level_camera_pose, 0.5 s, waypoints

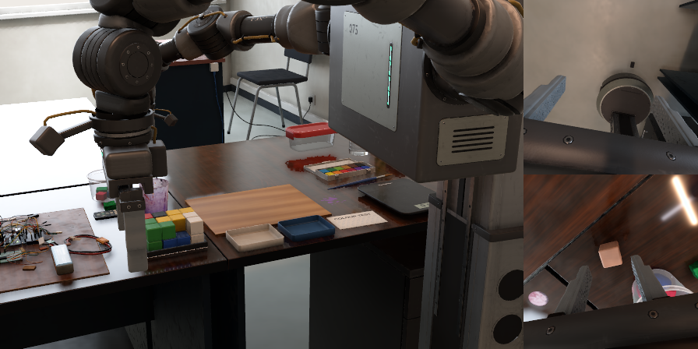R -324 551 1725, -1 100 0, -3 0 -100, 52. L -156 318 713, 0 100 0, -29 0 96, 110. Base. Camera 621, 0 32 95, 100 1 0
R419638681499600500497500400052 L461580428500600500471500596110 B500500500

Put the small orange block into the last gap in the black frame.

R419646681500600500499500400052
